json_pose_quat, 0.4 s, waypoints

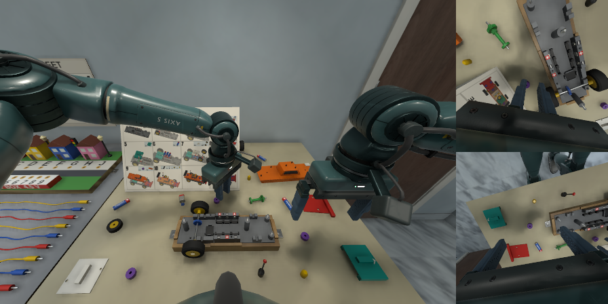R 301 -198 163, 1 0 -100, 0 100 0, 110. L 420 15 84, -1 1 -100, -79 61 1, 23. Base. Head 0 35. Camera 118 0 442, 82 0 -57, 0 -100 0
{"right": {"position": [0.301, -0.198, 0.163], "rotation": [0.004, 0.000, 1.000, 0.000], "gripper": 0.110}, "left": {"position": [0.420, 0.015, 0.084], "rotation": [0.003, 0.441, -0.898, -0.007], "gripper": 0.023}, "base": [0.000, 0.000, 0.000], "head": [0.001, 0.610]}

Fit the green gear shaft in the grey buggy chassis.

{"right": {"rotation": [0.004, 0.001, 1.000, 0.000]}, "left": {"position": [0.447, -0.075, 0.068], "rotation": [0.001, 0.739, -0.674, -0.002]}, "head": [0.004, 0.610]}
